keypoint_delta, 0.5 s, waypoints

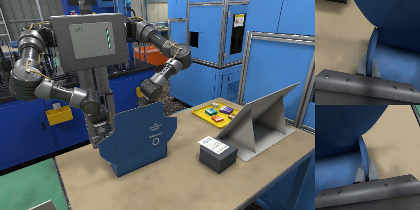R -219 591 702, 25 87 -43, -86 0 -51, 8. L -18 604 823, 25 87 -42, -86 0 -51, 9. Base. Camera 633, -2 43 90, 100 4 0

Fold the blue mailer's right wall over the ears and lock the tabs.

R503508497504501503496501498 L500514502511495497496495488 B500500500
